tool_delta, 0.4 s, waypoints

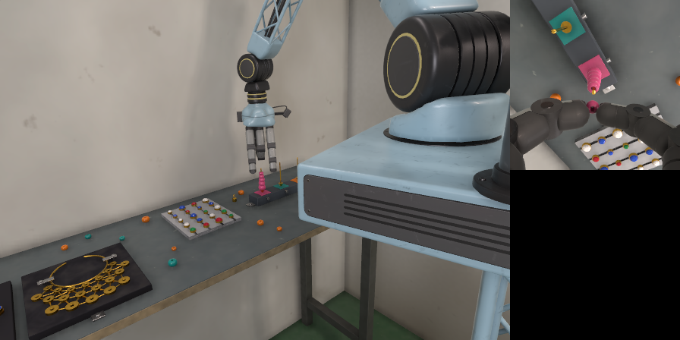R -3 305 1048, -1 100 0, 5 0 -100, 6, tips 0 -18 158, 30 95 177, 0 11 160, -30 100 174. Base. Camera 457, -2 31 95, 100 7 0

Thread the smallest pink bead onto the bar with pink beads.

R499500517500500500494t500504498i500500500m500494497r500496501 B500500500
